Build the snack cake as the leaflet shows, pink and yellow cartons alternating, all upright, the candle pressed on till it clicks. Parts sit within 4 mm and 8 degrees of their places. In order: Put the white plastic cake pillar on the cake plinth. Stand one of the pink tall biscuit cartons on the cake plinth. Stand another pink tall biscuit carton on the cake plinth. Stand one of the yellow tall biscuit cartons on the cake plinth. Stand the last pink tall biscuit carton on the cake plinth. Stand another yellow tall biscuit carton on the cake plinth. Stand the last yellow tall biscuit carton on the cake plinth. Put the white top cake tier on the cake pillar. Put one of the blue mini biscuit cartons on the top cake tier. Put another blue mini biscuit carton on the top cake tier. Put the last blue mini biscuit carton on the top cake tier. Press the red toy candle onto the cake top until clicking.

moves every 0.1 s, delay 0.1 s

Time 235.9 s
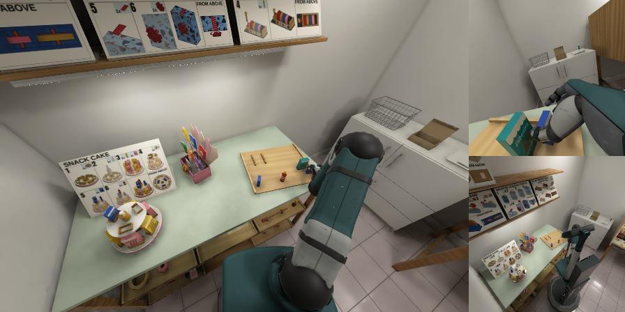C546 R618678397487548587599500515034t515513624i515580626m506543574e582571323 E497546

R500507500
hold
hold
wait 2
Rt500506500i500495500
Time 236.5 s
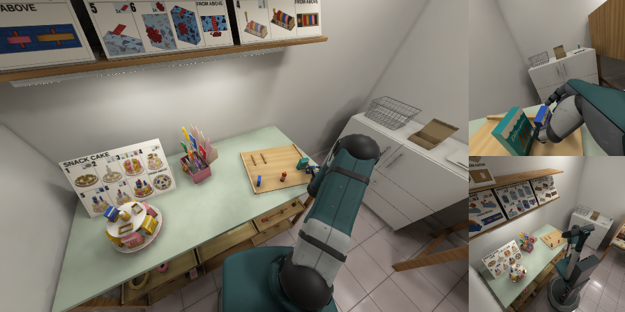C546 R618680397487548587599499515034t515513624i515580626m506543574e582573324 E497546

hold
Rt500506500i500495500
Rt500504500i500494500
Rt500504500i500494500
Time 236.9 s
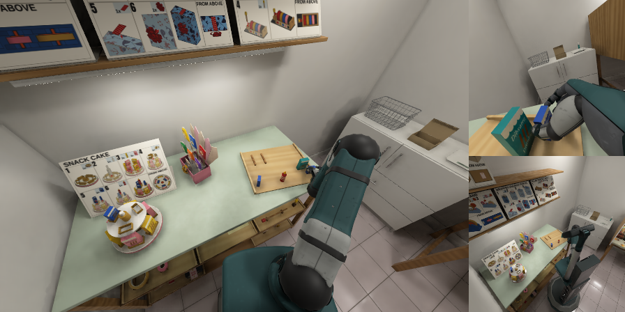C546 R618680397487548587599500515025t515519624i515574626m506543574e582573324 E497546

Ri500494500
Rt500501500i500498500
Rm500500499
R500500500497499500500i500499499m500500498
R500499501493498499500
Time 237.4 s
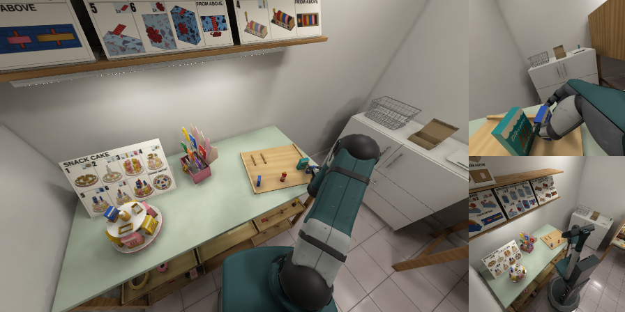C546 R618680397487549586599500515023t515519625i515572626m506543574e582572324 E497546

R500499501489496498500
R501499502486495497500
R501498502484494497500
R501498502484493496500
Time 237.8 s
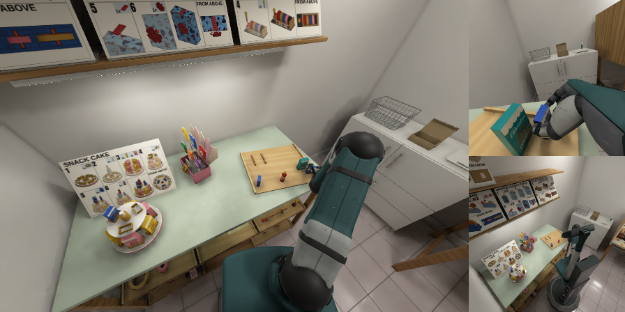C546 R618680398484563576598499521024t516519625i515572625m506543572e580567321 E497546

R500498502484492496500
R500498503484491496500
R500498503485490495500
R500499502486489494500
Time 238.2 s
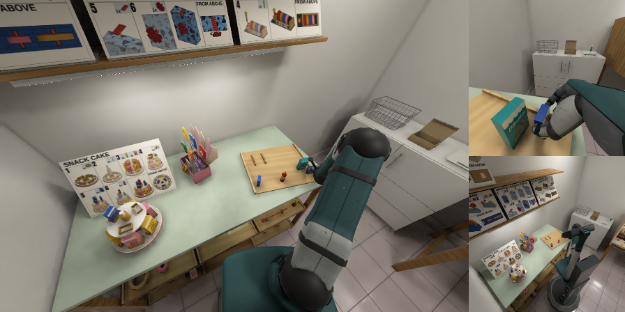C546 R618680398480580557594500533024t516519625i515572625m506543572e578563318 E497546

R500498503487489494500
R500498503488489494500
R500499503489488494500
R500499502489487494500
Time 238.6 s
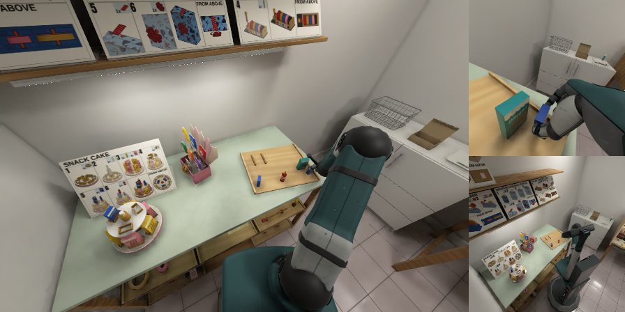C546 R618680398480591537587499549024t515519625i515572625m506543572e578562318 E497546

R499499502490487493500
R499500502491487493500
R499500503491487493500
R499500502492487493500
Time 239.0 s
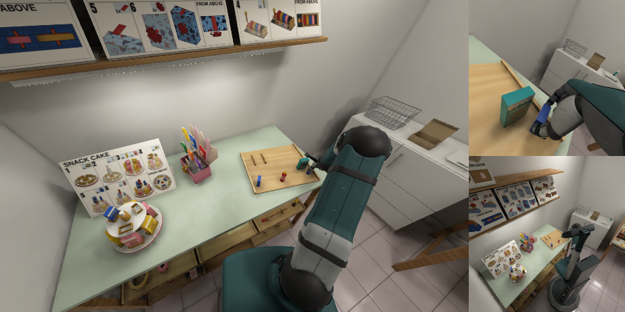C546 R618680398484597520576499565024t515519625i515572625m506543572e577562319 E497546

R499499502494488494500
R499500501495491495500
R500500501497494497500
hold
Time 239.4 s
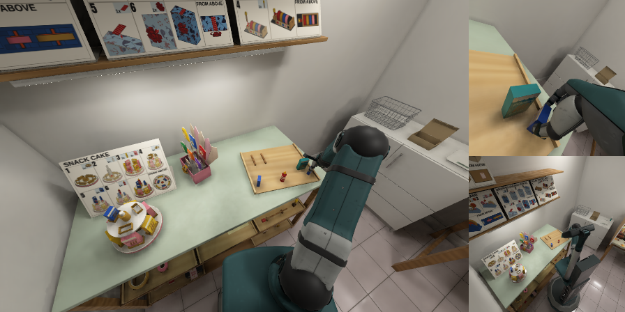C546 R618680399490599509565499576024t516519625i515572625m506543572e577563319 E497546

hold
R499500500500500500500
hold
R500500500
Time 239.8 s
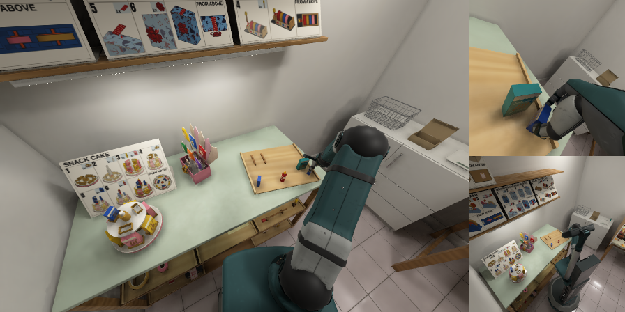C546 R617680399491599508564500577024t515519625i515572625m506543572e577563319 E497546

hold
hold
Rt500504499i501496500m500500499
R500498500t500505499i501495499m500500497
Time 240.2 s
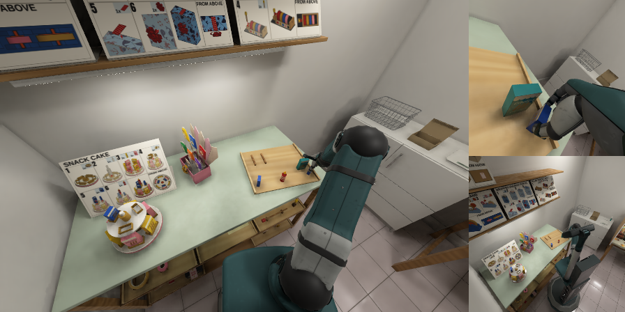C546 R618680399491599508564500577023t515519625i515572625m507543572e577563319 E497546

R500487500t500506499m500500497
R500473500i500495499m500500497
R500459499m500500497
R498451500m500501498
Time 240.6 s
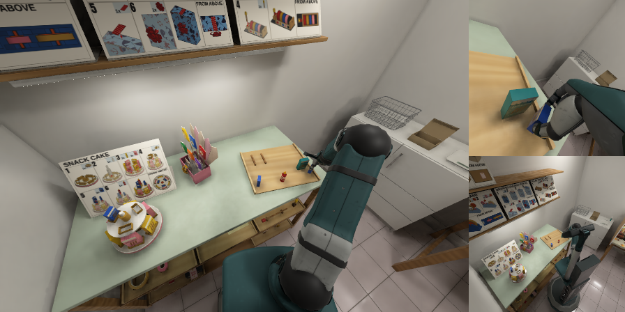C546 R618672399491599509564499577022t515520624i515571625m507543568e574557315 E497546

R491450505500498500500
R482454510500496500500
R473460514500494500500
R466464516500493500500
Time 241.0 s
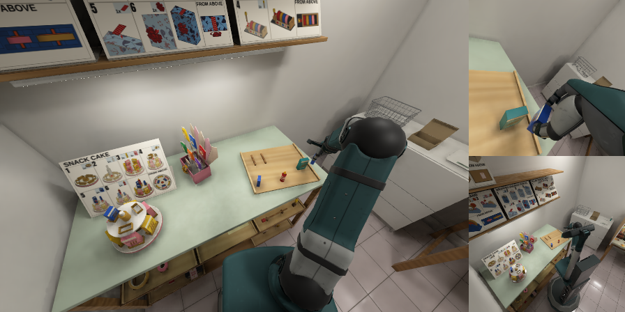C546 R612652401491599509561499579023t515520624i515571625m507544567e567549308 E497546

R462466517499493501500
R460467517499493501500
R459468516500492500500
R458468515500492500500
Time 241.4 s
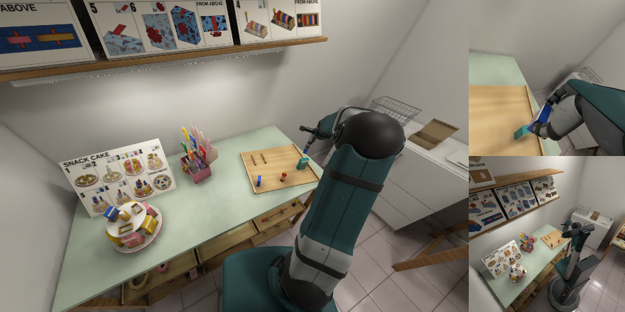C546 R597637408489599507552500585023t515520624i515571625m507544567e560545305 E497546

R457468514500492500500
R457469512500492500500
R456469511500492500500
R455470510500492501500
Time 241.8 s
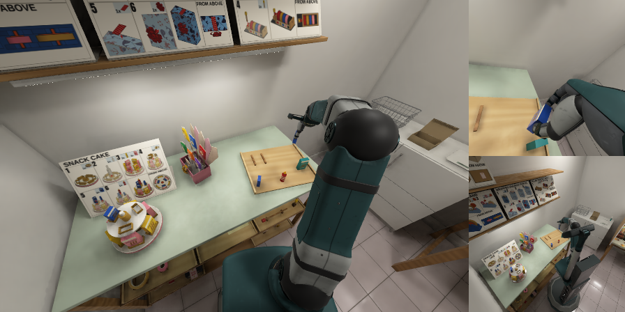C546 R579624413489599506542499591023t515520624i515571625m507544567e553542302 E497546

R455470509500492501500
R455470507500492500500
R454470505500492500500
R454470504500492501500
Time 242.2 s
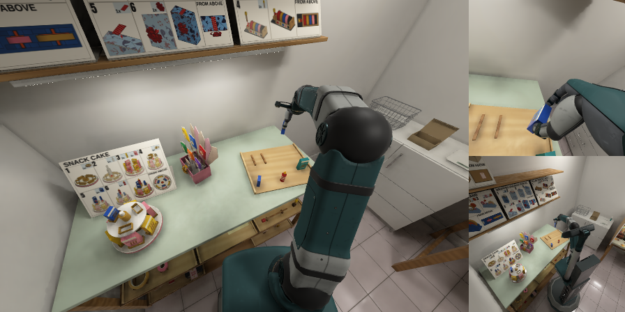C546 R561611417488599504531499595023t515520624i515571625m507544567e548540300 E497546

R453471504500492501500
R452472503500492500500
R451474500500491500500
R451476498500491500500
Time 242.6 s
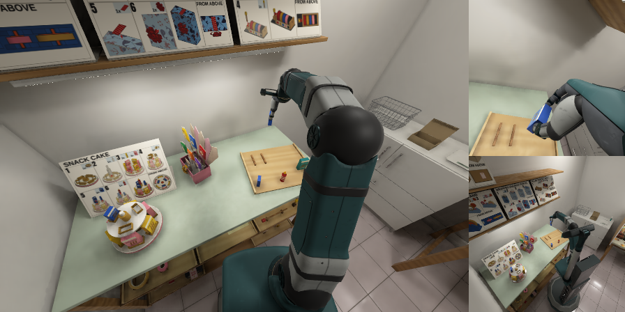C546 R541598418488599503519499598023t515520624i515571625m507544567e543540299 E497546

R450478497500491501500
R449480496499491501500
R448482494499491500500
R447484492500491500500
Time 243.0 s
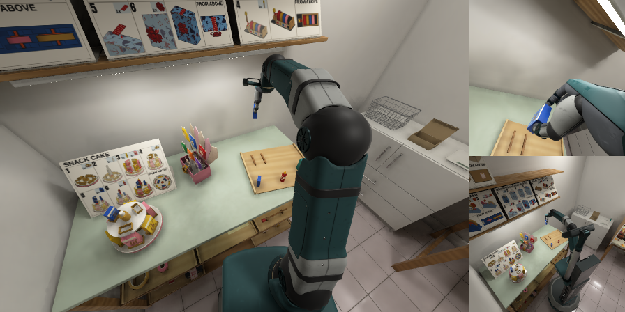C546 R521589416488599501506500600023t515520624i515571625m507544567e538540299 E497546

R447486490500491501500
R447488488500491501500
R447491487500490500500
R447494485500490500500
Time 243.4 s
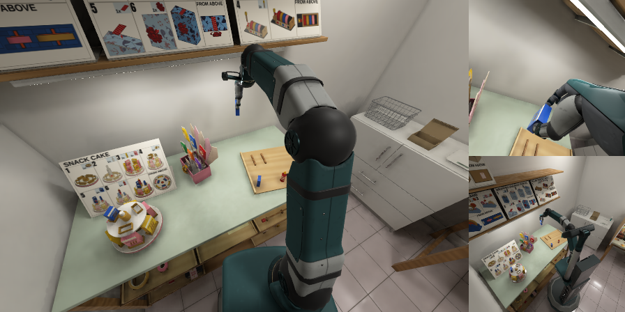C546 R499584412487599499492500600023t515520624i515571625m507544567e533540298 E497546

R447497483500491501500
R448500480500491501500
R449502478500490500500
R450504477500490500500
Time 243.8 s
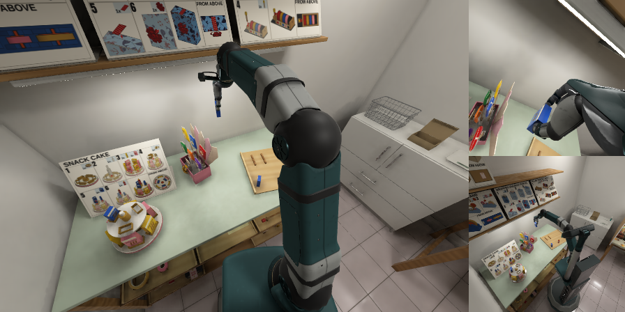C546 R478583405488599497478500597023t515520624i515571625m507544567e528540297 E497546

R450507476500491500500
R451510474500491500500
R453513473500491500500
R455515472500491500500
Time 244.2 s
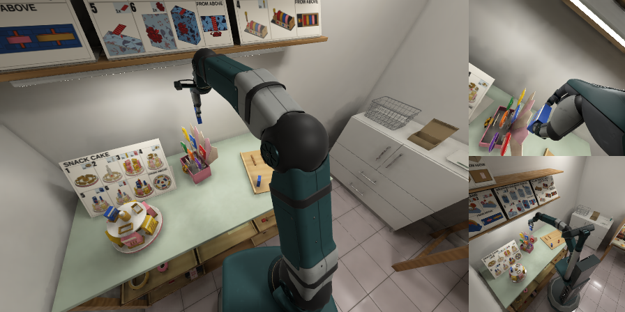C546 R458586394488599495464500593023t515520624i515571625m507544567e523541295 E497546

R456517470500491500500
R458518469500491500500
R460520468500491501500
R461522468500492501500
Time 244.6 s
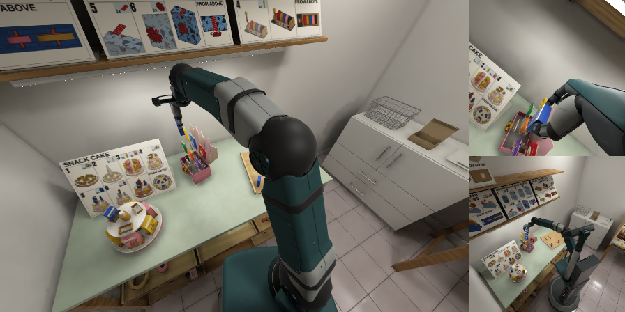C546 R440594382489599494451500587023t515520624i515571625m507544567e518541292 E497546

R463523467499492500500
R464523466499491500500
R465523465500491500500
R466524463500492501500
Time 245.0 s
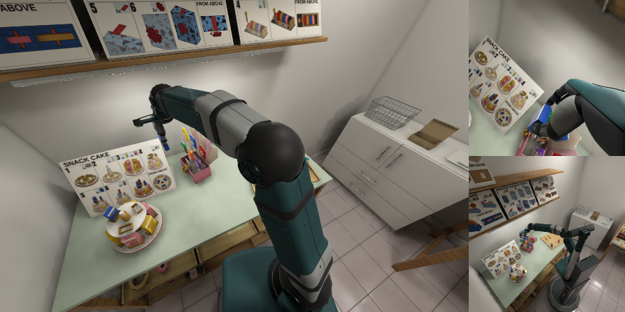C546 R425604368490599492440501580023t515520624i515571625m507544567e513542290 E497546

R467523463500492501500
R468523462500491500500
R470523460500491500500
R471523459500492500500
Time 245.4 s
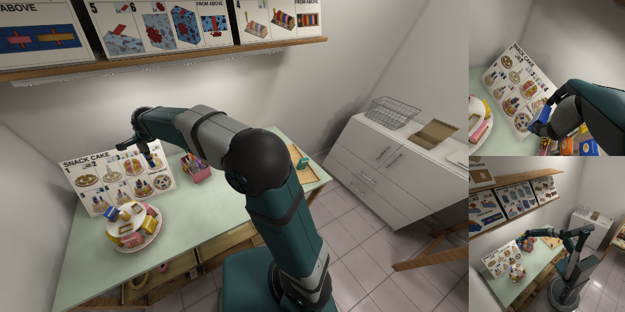C546 R411614353491599491431500572023t515520624i515571625m507544567e507543288 E497546

R473523459499492500500
R476522461500493500500
R484514475500495501500
R494504490
